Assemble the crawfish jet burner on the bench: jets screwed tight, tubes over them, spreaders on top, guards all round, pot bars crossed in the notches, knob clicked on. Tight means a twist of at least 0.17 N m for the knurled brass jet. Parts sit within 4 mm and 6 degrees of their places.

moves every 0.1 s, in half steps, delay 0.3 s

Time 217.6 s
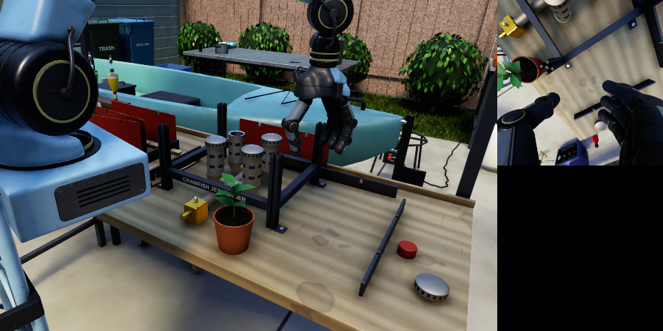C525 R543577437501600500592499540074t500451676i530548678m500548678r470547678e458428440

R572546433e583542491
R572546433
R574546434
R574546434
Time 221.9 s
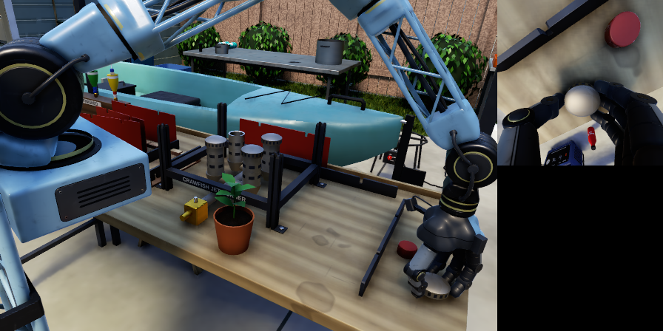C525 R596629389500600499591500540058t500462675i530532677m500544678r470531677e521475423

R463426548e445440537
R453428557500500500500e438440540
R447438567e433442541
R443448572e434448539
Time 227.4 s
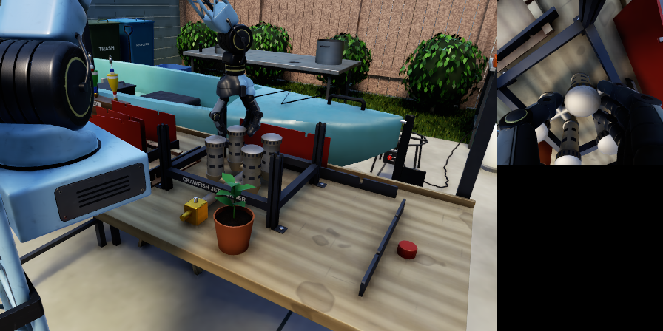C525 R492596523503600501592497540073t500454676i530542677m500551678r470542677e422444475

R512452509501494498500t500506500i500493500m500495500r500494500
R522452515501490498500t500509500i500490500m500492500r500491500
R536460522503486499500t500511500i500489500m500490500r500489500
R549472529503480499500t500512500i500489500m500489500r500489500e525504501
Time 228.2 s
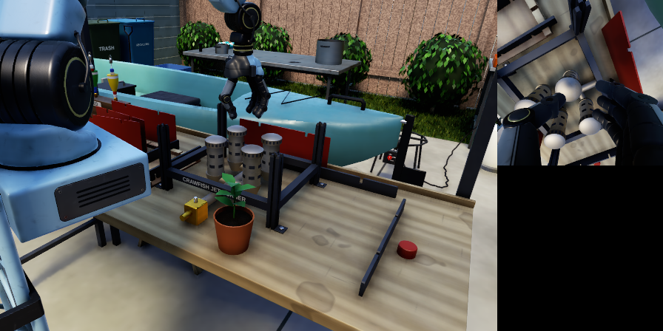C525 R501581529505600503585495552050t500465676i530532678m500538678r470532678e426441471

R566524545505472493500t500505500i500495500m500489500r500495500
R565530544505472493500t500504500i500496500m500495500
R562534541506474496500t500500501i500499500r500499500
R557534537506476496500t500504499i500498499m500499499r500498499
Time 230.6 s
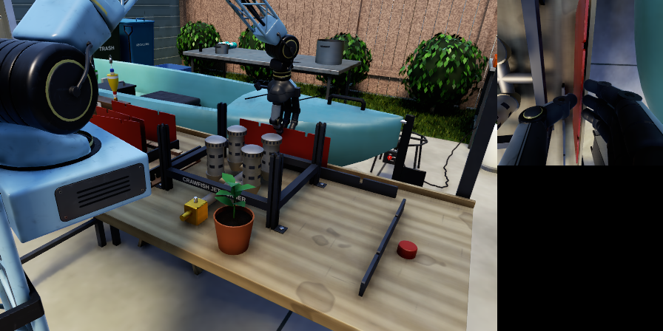C525 R533603550509599513552485584006t500484676i530513678m500513678r470514678e454464484

Rt500501500i500499500m500499500r500501500
Rt500511495i500495497m500495497r500496498
Rt500522488i500490494m500489494r500490495
Rt500529483i500485492m500484492r500485493
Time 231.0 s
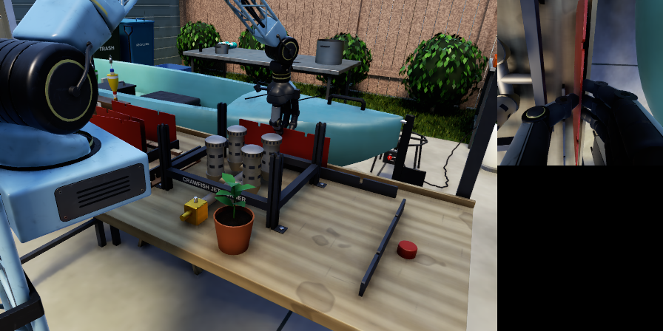C525 R532604550509599513552485584001t500485676i530509679m500509679r470510678e454464484

Rt500527485
R500492500i500486494
R500484500
R500470500
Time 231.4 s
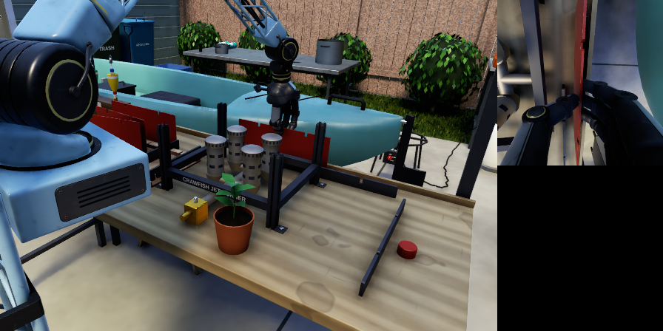C525 R532604550509599513552485584000t500488675i530508677m500509678r470509677e454464484

R499454497
R496432494
R493414491e471454474
R489400485e465448468
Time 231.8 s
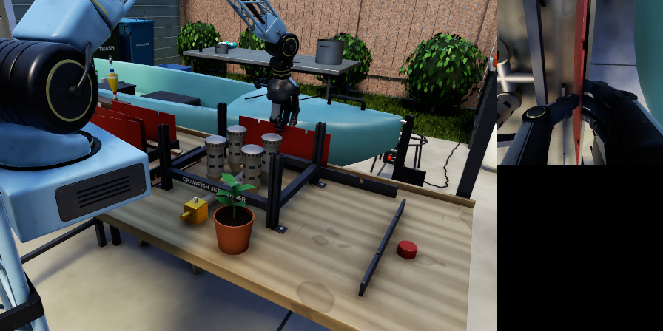C525 R532598550509599513552485584000t500488675i530508677m500509678r470509677e452461483

R483394483e466444461
R484390479e468444456
R483390478e467444453
R480394473e467446451
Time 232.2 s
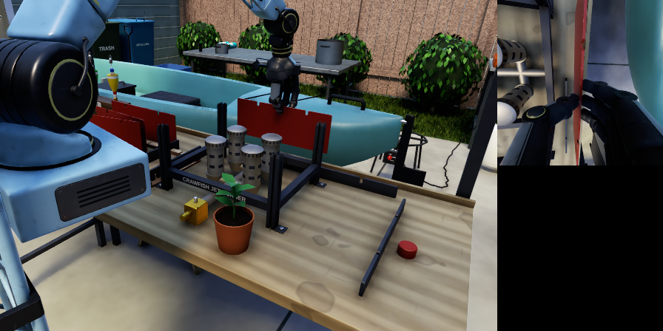C525 R529575547509599513552484584000t500488675i530508677m500509678r470509677e446450475

R475400471e466448449
R470418465e468452449
R469440463e471458453
R470464465e476468461
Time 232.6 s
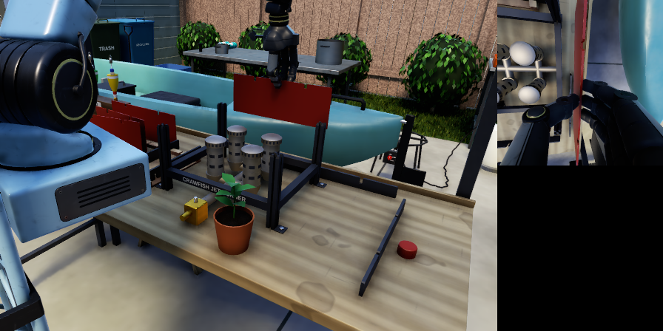C525 R525556542509599513552484584000t500488675i530508677m500509678r470509677e439438465

R475484471e481476471
R482500480e489486485
R490506488e494494493
R496506494e498500499
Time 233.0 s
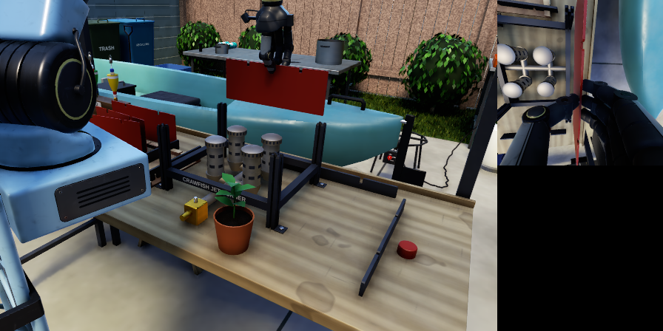C525 R519547535509599513552484584000t500488675i530508677m500509678r470509677e433430456

Re500502500
hold
hold
R502502501
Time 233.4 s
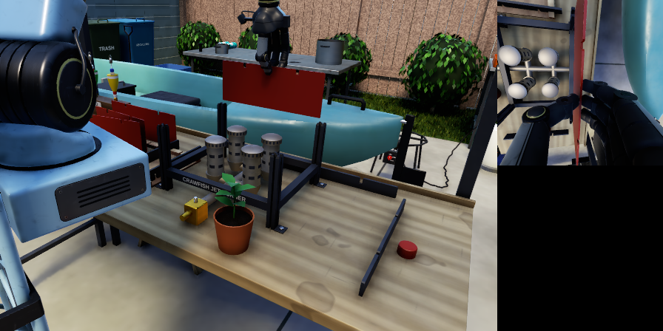C525 R518548533509599513552484584000t500488675i530508677m500509678r470509677e432429455

R501508503
R501514503500502500500
R501518503
R500522500
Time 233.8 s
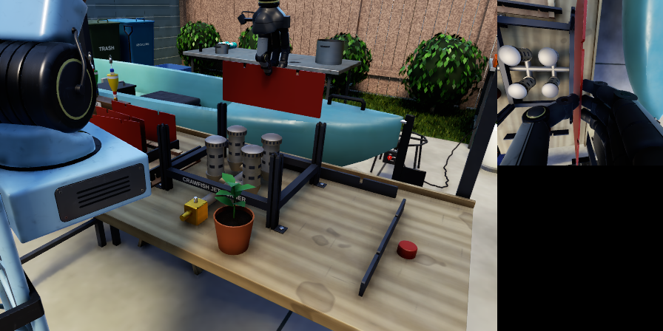C525 R518549534509599513552485584000t500488675i530508677m500509678r470509677e433430456

R500526500
R500536500
R501548498
R501556498
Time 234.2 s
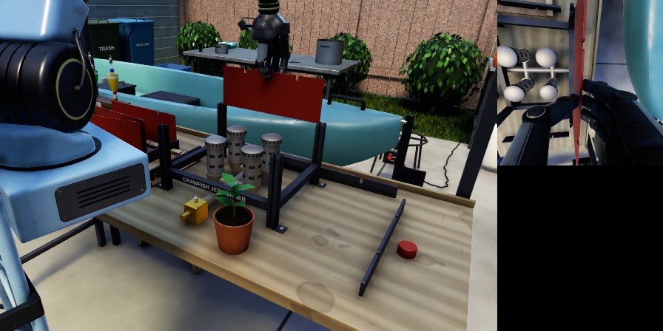C525 R518554534509599512553485584000t500488675i530508677m500509678r470509677e434432458

R500558500500500500500
R498560499e508524531
R498560499
R500558500
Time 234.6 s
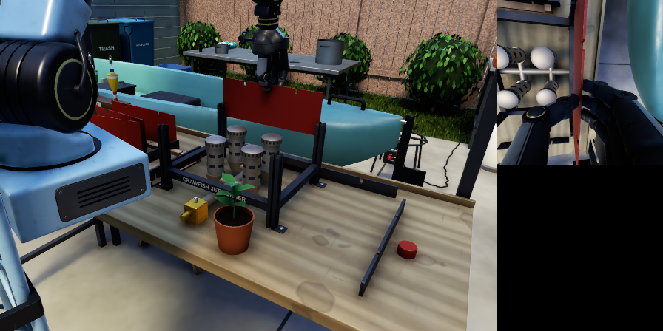C525 R518568534509599512553485584000t500488675i530508677m500509678r470509677e436435462

R501556498
R499550497
R498538499
R498522499
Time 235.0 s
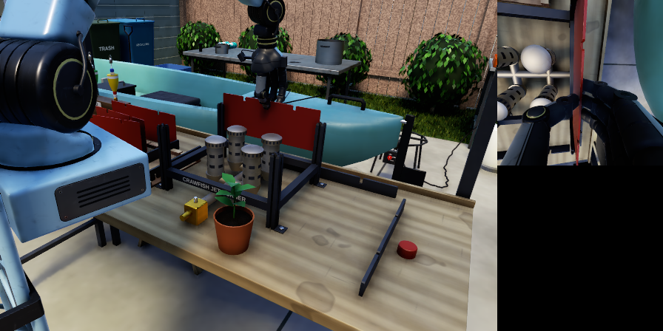C525 R518579534509599512553485584000t500488675i530508677m500509678r470509677e439440468

R500510500
hold
hold
hold
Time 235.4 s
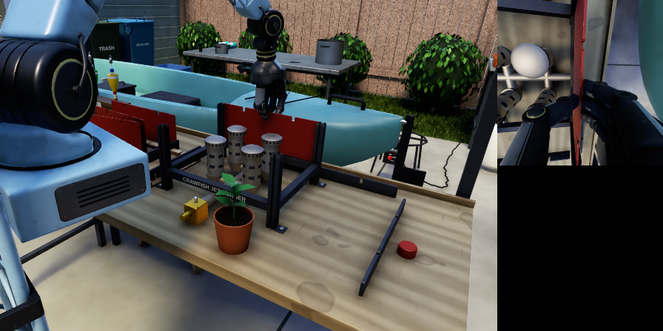C525 R518585534509599512553485584000t500488675i530508677m500509678r470509677e441443470

R500500500t500514494i500493497m500492497r500493497
Rt500501500i500499500m500499500r500499500
Rt500499500i500501500m500501500r500501500
R501502498
Rt500500499i500501499m500501499r500501499
Rt500499500
Rt500496500i500504500m500504500r500504500
R500498500t500498500i500502500m500502500r500502500
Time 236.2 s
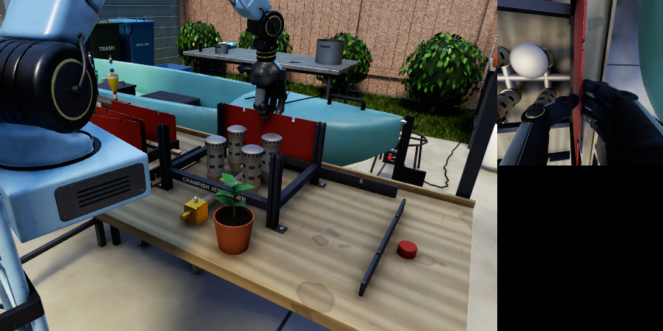C525 R518585534509599512553485584001t500486675i530510678m500511678r470511677e441443470

R500490500t500496500i500505500m500505500r500504500
R497478501
R494464504i500504501r500503501
R486454508t500499501
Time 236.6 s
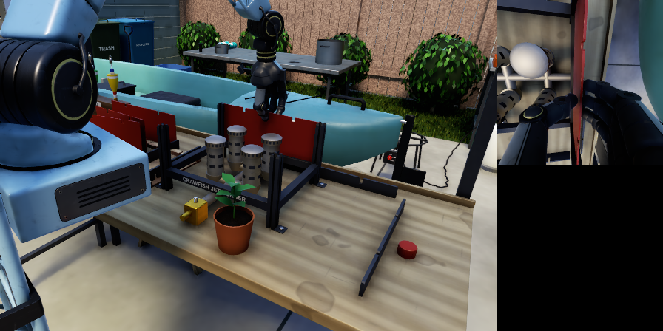C525 R518585534509599512553485584007t500483675i530514677m500514678r470514677e441443470

R471452515m500501501
R454456525r500501500
R434468537e449490498
R419482544e444496506
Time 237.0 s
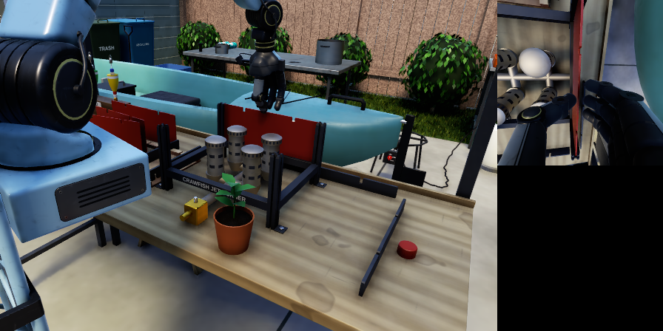C525 R515576536509599512553485584013t500481676i530517678m500517678r470517678e437439466

R408494551e443500508
R405498552e445504509
R403500553e447506510
R401500552e447508510
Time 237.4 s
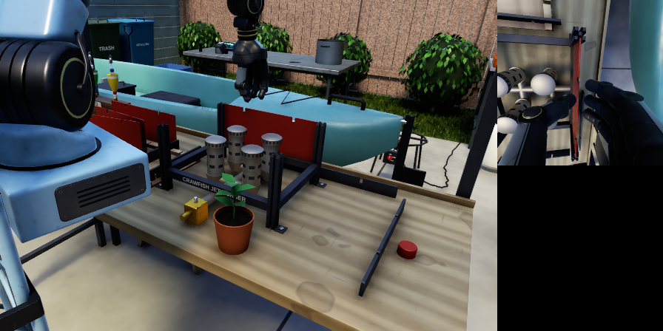C525 R498571545509599512553485584013t500481676i530517678m500517678r470517678e425437467

R403504553e448510512
R403506553e449514515
R405510552e451516516
R405514552e451520518
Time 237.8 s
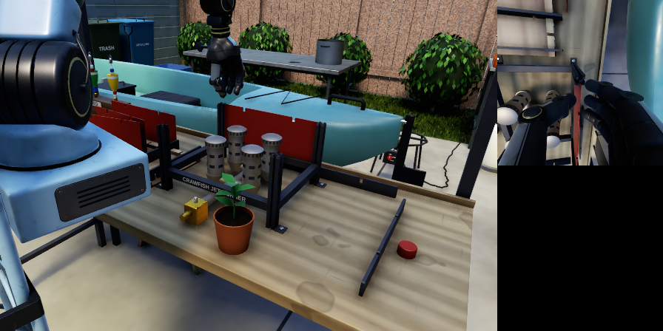C525 R475572558509599512553485584013t500481676i530517678m500517678r470517678e414439469

R405518552e452524520
R405522552e454528521
R405524552502498501500e454530521
R405524552e454532521
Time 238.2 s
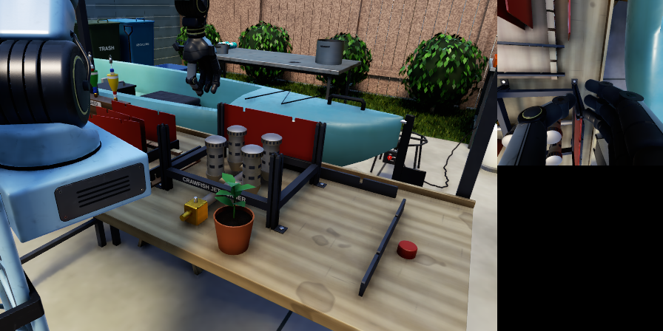C525 R456574568509599512553485584013t500481676i530517678m500517678r470517678e403444473

R404524549e454536521
R406524550e454538521
R405524552
R405522552
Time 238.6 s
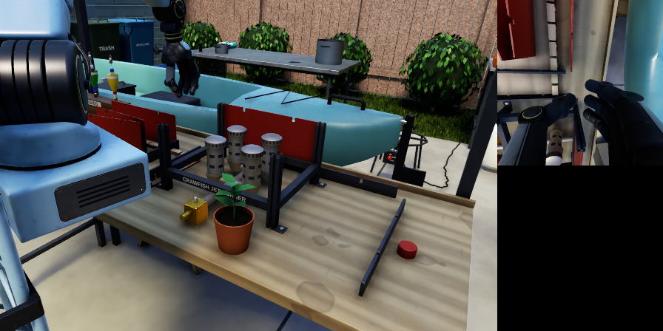C525 R433580581509599512552485584013t500481676i530517678m500517678r470517678e392451478

R405524552
R406524550
R411526548
R422528543e462552522
